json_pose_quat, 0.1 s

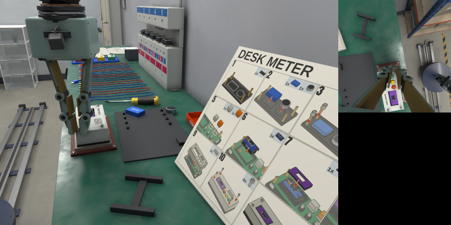R 745 173 79, 0 0 -100, -85 -53 0, 15. Base. Camera 1214 -178 346, -48 79 -40, 85 52 1
{"arm": {"position": [0.745, 0.173, 0.079], "rotation": [0.002, 0.874, -0.486, 0.001], "gripper": 0.015}, "base": [0.000, 0.000, 0.000]}

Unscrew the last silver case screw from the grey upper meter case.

{"arm": {"position": [0.741, 0.171, 0.079], "rotation": [0.002, 0.775, -0.632, 0.001]}}
